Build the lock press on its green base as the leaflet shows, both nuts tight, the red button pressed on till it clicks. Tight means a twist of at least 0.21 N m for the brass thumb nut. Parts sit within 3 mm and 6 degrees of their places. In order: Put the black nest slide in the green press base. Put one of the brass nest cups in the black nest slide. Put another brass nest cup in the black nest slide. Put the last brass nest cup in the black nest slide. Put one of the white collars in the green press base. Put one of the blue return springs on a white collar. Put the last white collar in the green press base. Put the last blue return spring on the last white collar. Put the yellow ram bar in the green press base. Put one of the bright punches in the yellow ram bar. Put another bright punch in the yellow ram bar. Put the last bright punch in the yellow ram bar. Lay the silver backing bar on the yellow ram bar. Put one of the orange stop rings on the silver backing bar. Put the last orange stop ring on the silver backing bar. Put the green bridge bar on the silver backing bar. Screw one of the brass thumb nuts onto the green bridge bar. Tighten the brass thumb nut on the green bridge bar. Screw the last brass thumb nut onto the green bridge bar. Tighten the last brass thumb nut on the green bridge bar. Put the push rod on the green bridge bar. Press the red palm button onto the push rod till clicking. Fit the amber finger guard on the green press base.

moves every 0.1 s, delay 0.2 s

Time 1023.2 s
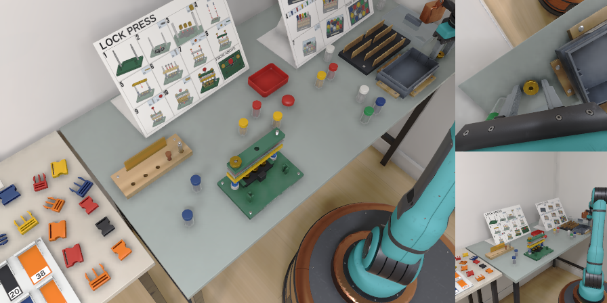C557 R681735497500600500407500462032

R500499499500500500490
R500499499500500500490
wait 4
R500491499500499500500
R499482498500497500500
R492467493500490500500
R484455487500484500500
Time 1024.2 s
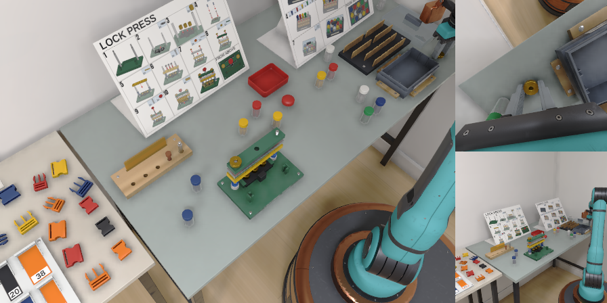C557 R681735497500600500407500462028

R470452477500477500500
R459455469500472500500
R449464462500468500500
R444472459500466500500
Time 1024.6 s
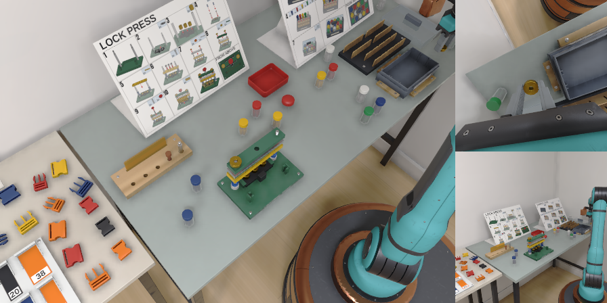C557 R677724494500600500414500450028

R441479457500464501500
R440483456500462501500
R439486456499460501500
R439486455499459501500
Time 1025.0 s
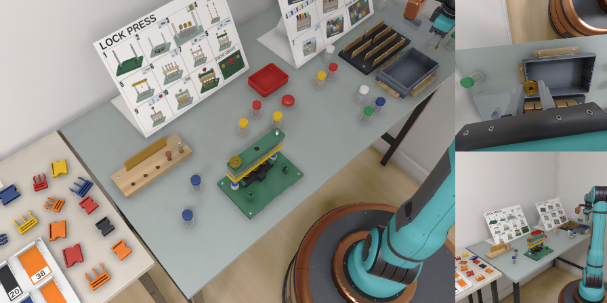C557 R660714482501600500437501423028

R439487455499457501500
R439487455500456501500
R439487455500455501500
R438487455500455501500
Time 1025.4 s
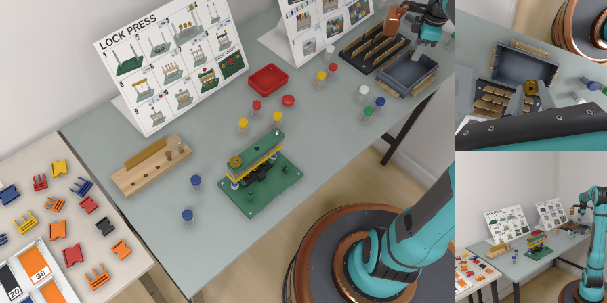C557 R641710469501600500476500403028

R438487456500454500500
R438487456499453500500
R439487456499453500500
R439487455499453501500
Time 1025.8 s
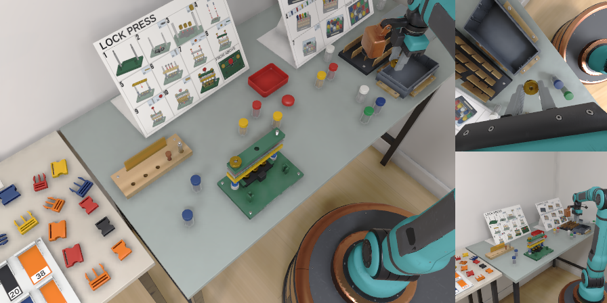C557 R622706456501600501524500403028

R439487455499453501500
R438488455499453501500
R438488456499453501500
R438487456499454501500
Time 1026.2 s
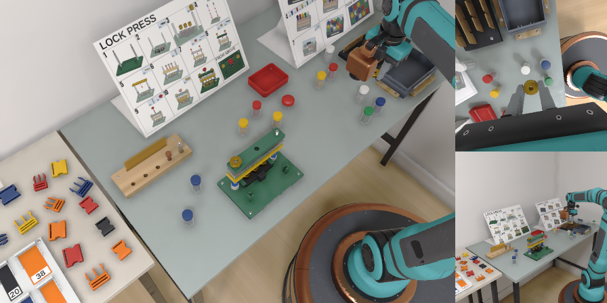C557 R603702442501600500568500427028

R439487456499455501500
R439487455500456501500
R439488456500457501500
R439488455499458501500
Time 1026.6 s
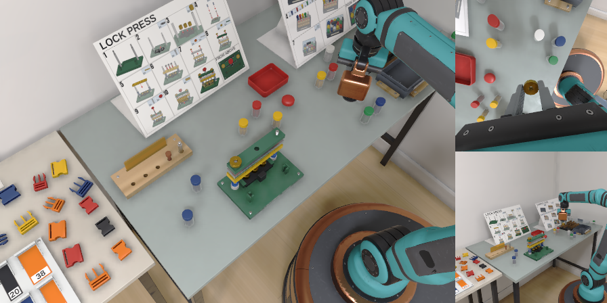C557 R583699429501600500595499469028

R438487456499460501500
R438488456499462501500
R438489456499464501500
R438491456499466501500
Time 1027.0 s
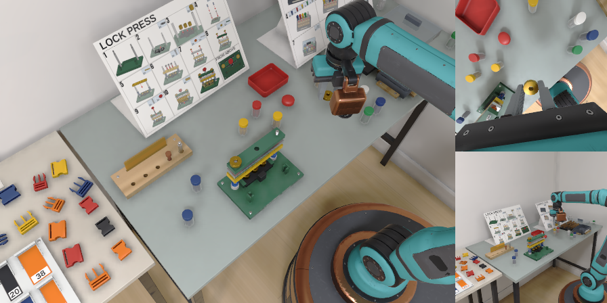C557 R564695415501600501599499514028

R440495457499469501500
R444500459499472501500
R457506468499478501500
R471510478499485501500
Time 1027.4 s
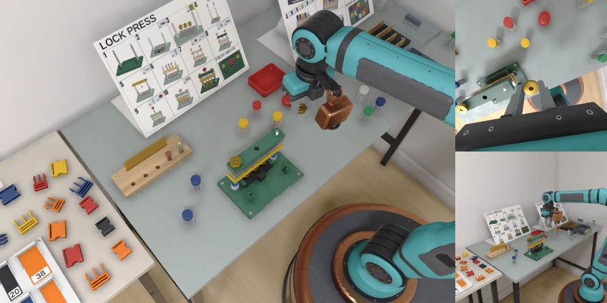C557 R545692402501600501587499549028

R484509489
R493505495
hold
R500499499500499500500
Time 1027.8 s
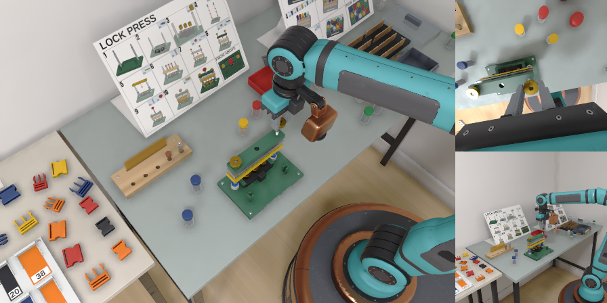C557 R534695394500600500576500566028

hold
hold
hold
hold
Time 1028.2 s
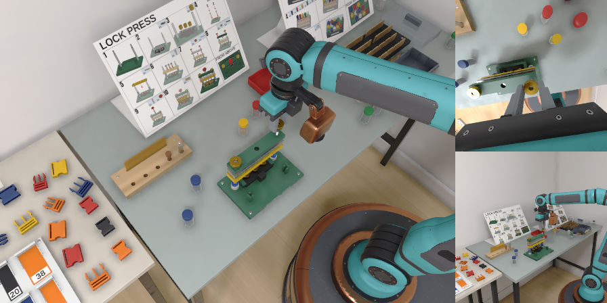C557 R533695394500600500575500567028

hold
R501499500
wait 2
R501502499
R502506498
R502509498
R502511498
R501511499
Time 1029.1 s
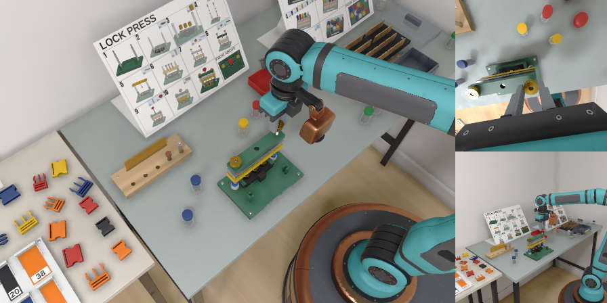C557 R533696394500600500575500567028

R501511499
R500508499
R501506499
hold
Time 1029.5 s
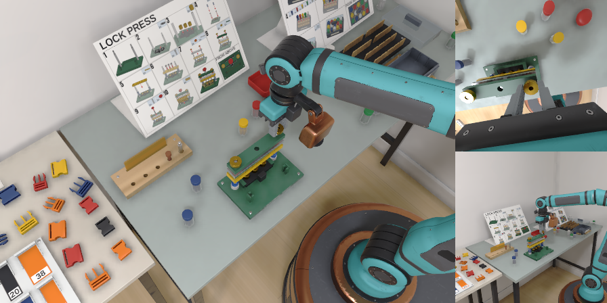C557 R533700393500600500575500567028

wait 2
R501501500500522500500
R501501500500545500500
R501501500500564500500
R501501500500572500500
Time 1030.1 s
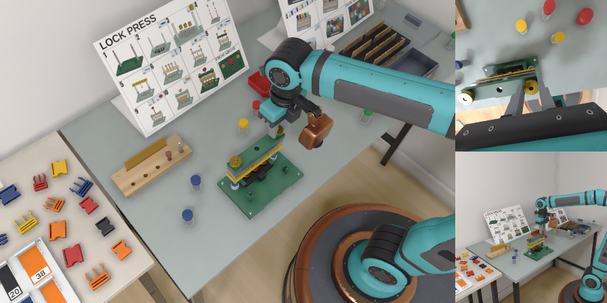C557 R533701393500600500576500564028

R501501500500574500500
R501501500500575500500
R501501500500574500500
R501501500500574500500
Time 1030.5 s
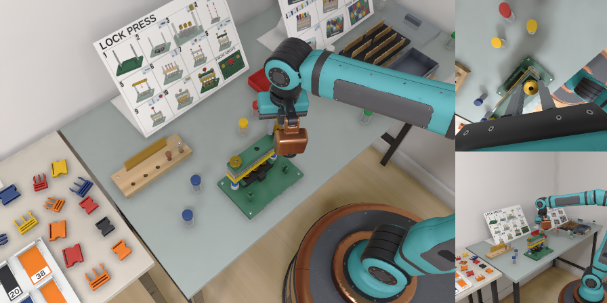C557 R533701393500600500600500499028

R501501500500574500500
R501501500500575500500
R502501500500575500500
R502501500500575500500
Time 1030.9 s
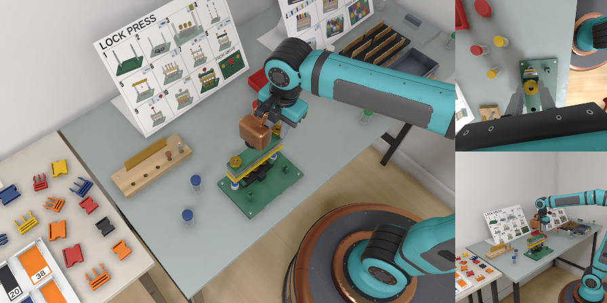C557 R533701393500600500569500427028

R502501500500575500500
R502501500500575500500
R502501500500575500500
R502501499500574500500
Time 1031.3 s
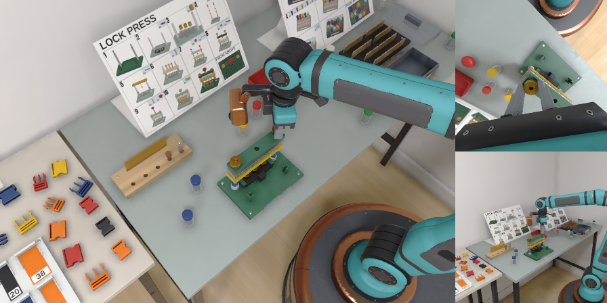C557 R533701393500600500495500400028

R502501499500574500500
R502501499500574500500
R502501499500575500500
R502501499500575500500
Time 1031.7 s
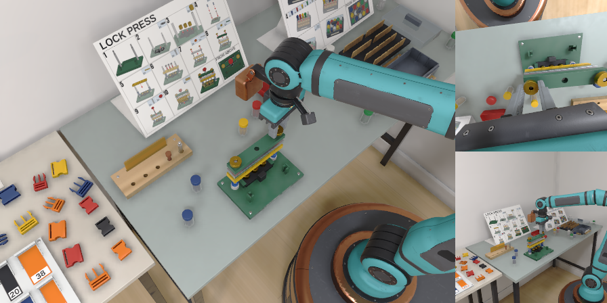C557 R533701394500600500425500434028

R501501499500575500500
R501501499500575500500
R501501499500575500500
R501501499499575500500
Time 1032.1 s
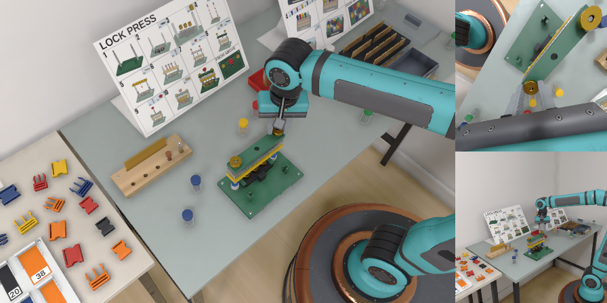C557 R533701394500600500400500498028

R501501499499574500500
R501501499500574500500
R501500499500574500500
R501500499500575500500
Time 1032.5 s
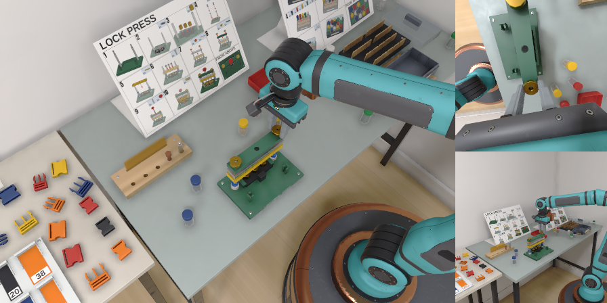C557 R533701394500600500430500571028

R501500499500567500500
R501500499500550500500
R501500499500531501510
R501500500500516501508
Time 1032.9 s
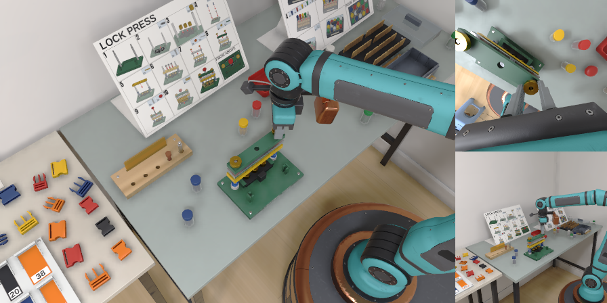C557 R533701393500600500511500599028

R501500500
R501499500500502500500
R500499499500490500500
R500499499500468500500
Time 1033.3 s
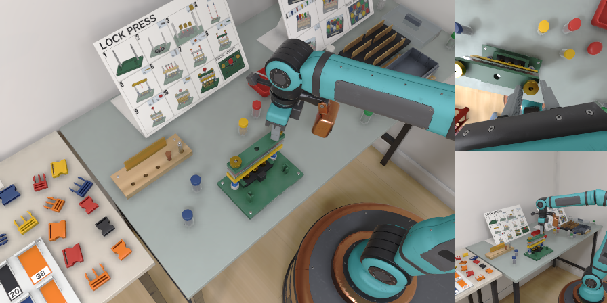C557 R533701393500600500538500593036

R500499499500447500500
R501499500500433500500
R501499500500428500500
R501499500500426500500
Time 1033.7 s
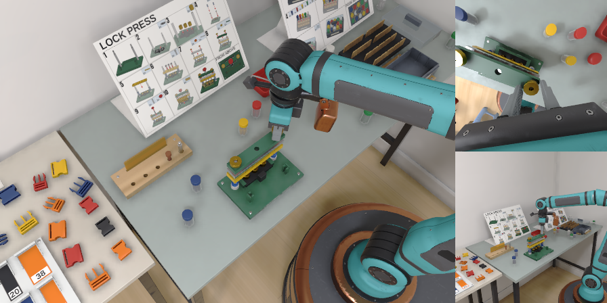C557 R533701393500600500514500599036

R501499499501426500500
R501499499501425500500
R501499499501426500500
R501499499500426500500
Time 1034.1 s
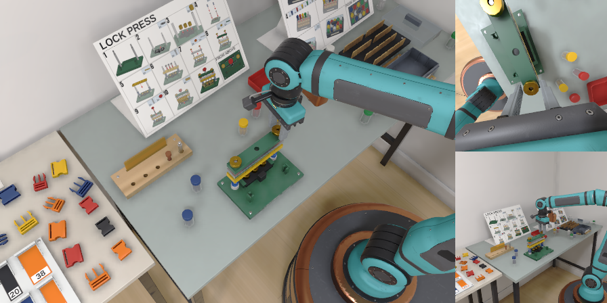C557 R533701394500600499440500580036

R501499500500426500500
R501499500500425500500
R501499500500425501500
R501499499500426501500
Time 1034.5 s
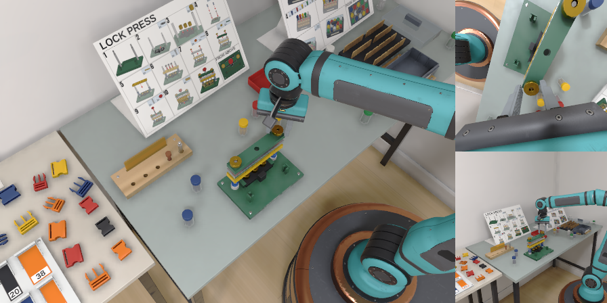C557 R533701393500600500401500512036

R501499499500426501500
R501498499500426500500
R501498500500425500500
R500498500500425500500
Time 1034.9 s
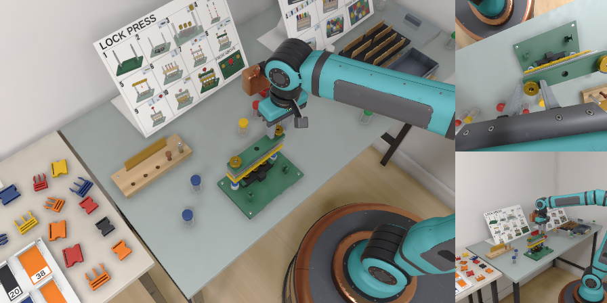C557 R533701393500600500423500436036

R501499500500426500500
R501499500500426500500
R501499500500426500500
R501499500500426500500
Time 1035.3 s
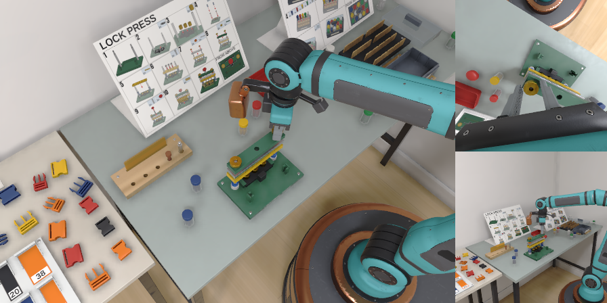C557 R533701393500600500493500400036

R501499499500426500500
R501499499500426500500
R500499499500425500500
R500499500500425500500
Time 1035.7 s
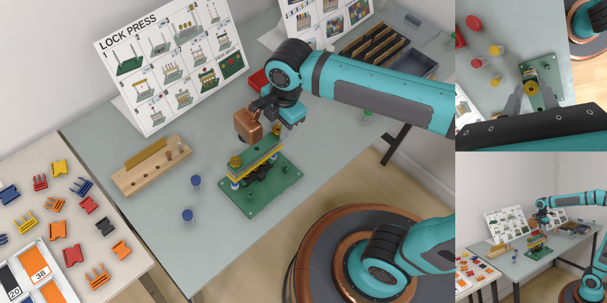C557 R533701393500600500567500426036

R500499500500425500500
R501499500500426499500
R501499500500427499500
R501499499500440499500
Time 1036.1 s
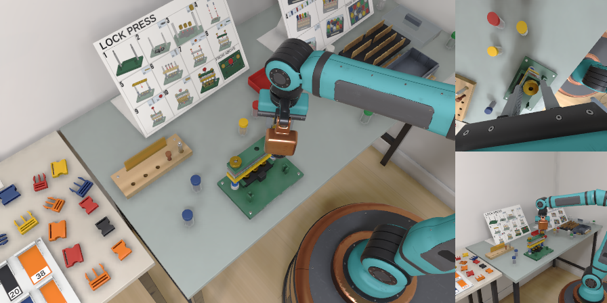C557 R533701393499600500600501497036

R501499499500457500464
R501499499500476500500
hold
hold
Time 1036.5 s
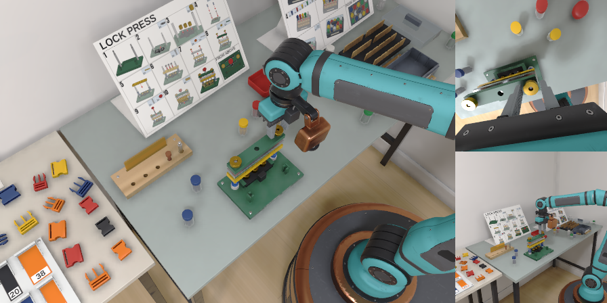C557 R533701393500600500578500562029

hold
hold
R501499500500523500500
R501499500500545500500
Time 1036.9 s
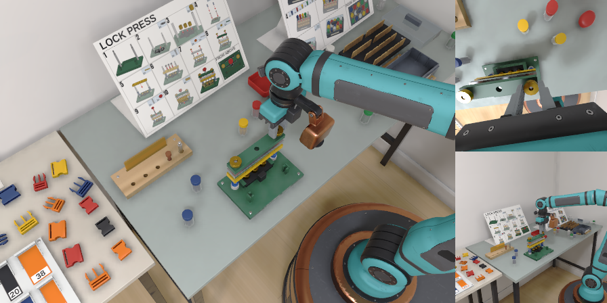C557 R533701393500600500572500569028

R501499500500565500500
R501499500500572500500
R501499500500574500500
R501499500500574500500
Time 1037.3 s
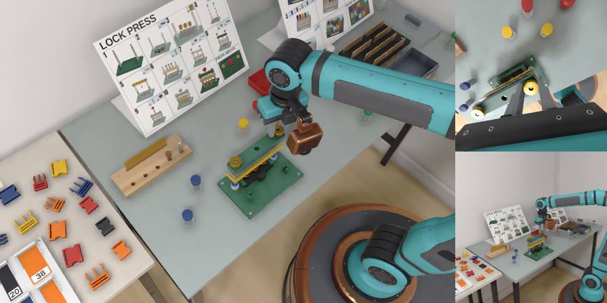C557 R533701393500600500592500540028

R501499500500575500500
R501499500500575500500
R501499500500575500500
R501499500500575500500
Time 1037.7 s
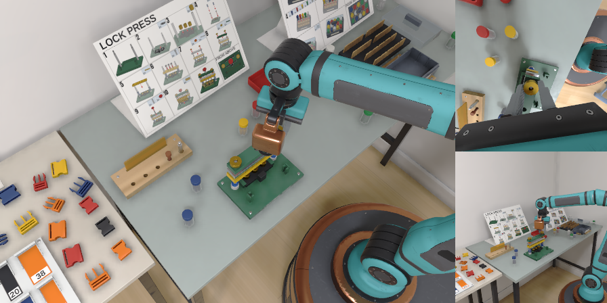C557 R533701393500600500588500453028

R502499500500575500500
R502499500500575500500
R502499500500574500500
R502499500500574500500
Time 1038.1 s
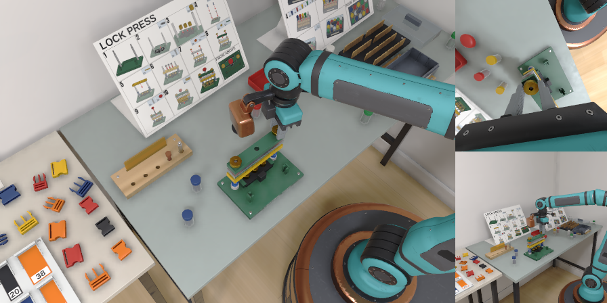C557 R533701393500600500527500404028

R502499499500574500500
R502499499500575500500
R502499499500575500500
R502499499500575500500
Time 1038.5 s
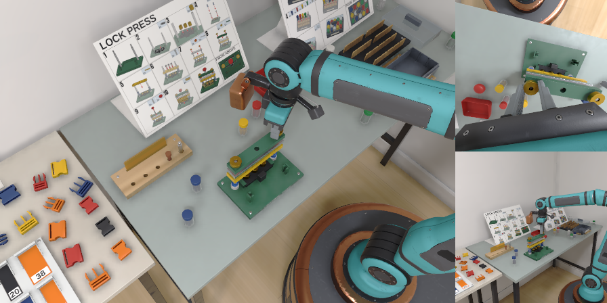C557 R533701393500600500449500414028

R501499499500574500500
R501499499500574500500
R501499499500574500500
R501499499500575500500
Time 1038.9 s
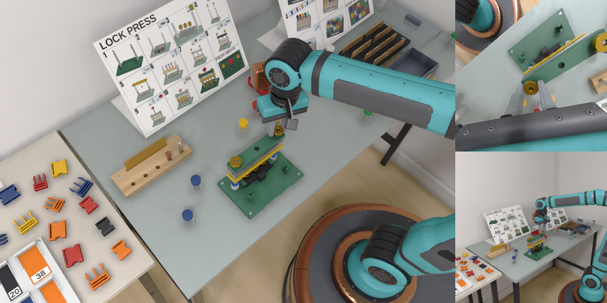C557 R533701394500600500402500478028

R501499499500575500500
R501499499500575500500
R501499499500574500500
R501499499500574500500
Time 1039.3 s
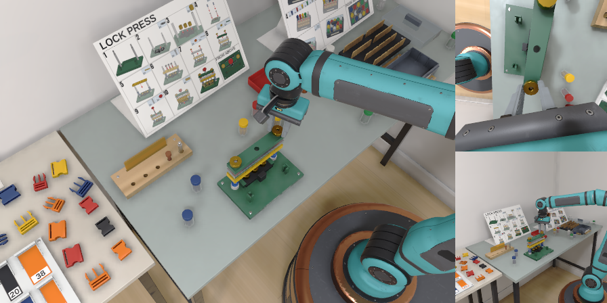C557 R533701394500600500417500555028

R501499499500574500500
R501499499500574500500
R501499499500567500500
R501499499500550500500
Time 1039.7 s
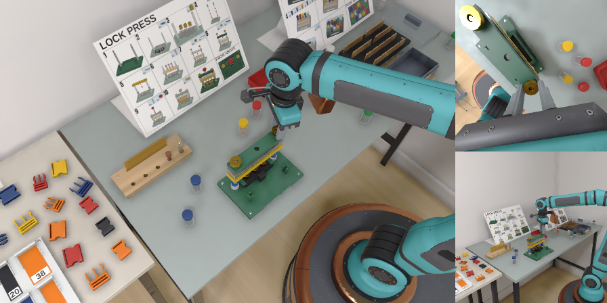C557 R533701393500600500482500598028

R501499500500531500510
R501499500500515500508
hold
hold
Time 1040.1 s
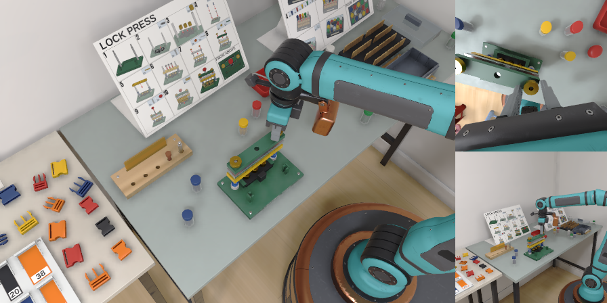C557 R533701393500600500535500594038

R501499499500490500500
R501499499500469500500
R501499499500448500500
R500499499500433500500
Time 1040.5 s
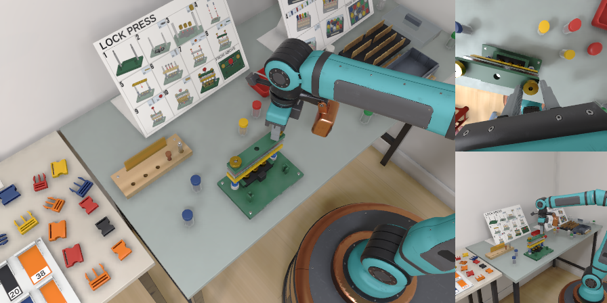C557 R533701393500600500534500594036

R500499500500428500500
R500499500500426500500
R501499500500426500500
R501499499500425500500
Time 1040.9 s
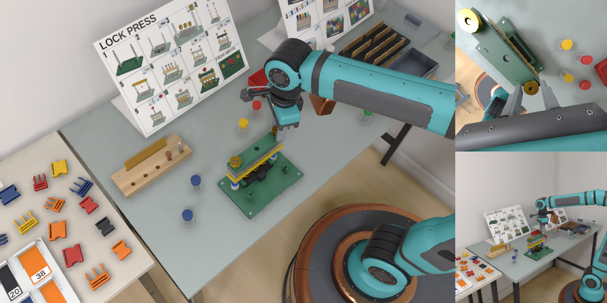C557 R533701393500600500467500594036

R501499499500425500500
R501499499501425501500
R501499500500426501500
R501499499500426501500
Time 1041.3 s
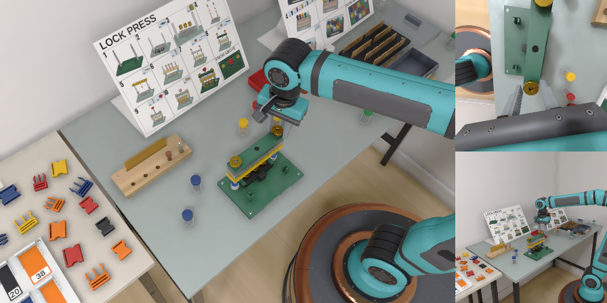C557 R533701393501600499413501550036

R501499500500426500500
R501499499500426500500
R501499500500426500500
R501499499500426501500
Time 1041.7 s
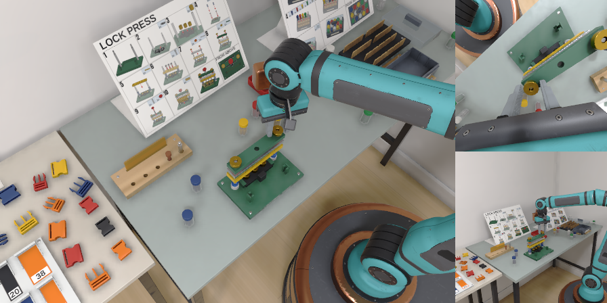C557 R533701393500600500404500472036

R501499500500425501500
R501499500500425501500
R501499500500425500500
R501499500500426500500
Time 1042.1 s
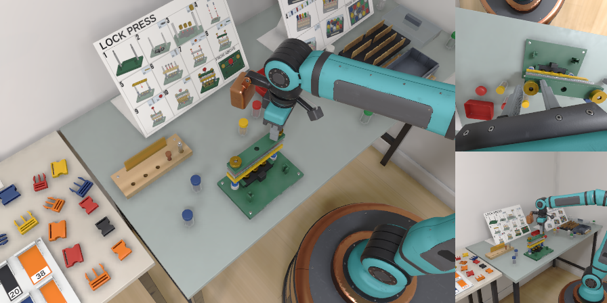C557 R533701393500600500463500407036

R501499499500426500500
R501499499500426500500
R501499499500426500500
R500499500500426500500
